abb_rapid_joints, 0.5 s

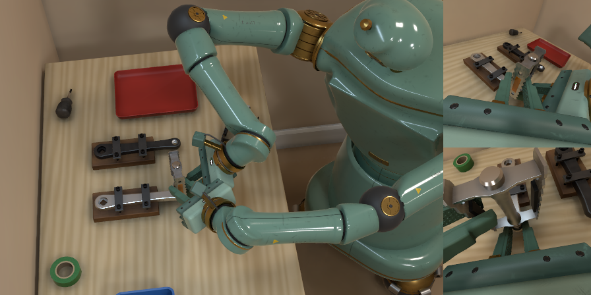R joints 145 35 -120 118 107 -114 162, 615 -248 846, 51 -50 -70, -69 -72 0, 19. L joints 109 -15 -65 32 146 -76 -45, 647 -233 904, -18 -91 -37, -98 19 1, 21. Torso joints 83. Camera 1229 377 2216, -44 -37 -81, -62 78 -2
T_ROB_R: MoveAbsJ [145.5,34.6,-120.1,118.4,106.9,-114.5,161.6], vmax, fine, tool0;
T_ROB_R: g_MoveTo 19.0;
T_ROB_L: MoveAbsJ [109.4,-14.8,-64.8,32.3,146.2,-75.8,-44.7], vmax, fine, tool0;
T_ROB_L: g_MoveTo 21.3;
Set_torso [83.0];

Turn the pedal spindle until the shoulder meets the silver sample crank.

T_ROB_R: MoveAbsJ [144.2,38.2,-118.4,121.1,101.6,-113.0,155.7], vmax, fine, tool0;
T_ROB_R: g_MoveTo 26.7;
T_ROB_L: MoveAbsJ [108.4,-10.7,-67.6,42.3,142.0,-68.2,-40.4], vmax, fine, tool0;
T_ROB_L: g_MoveTo 19.4;
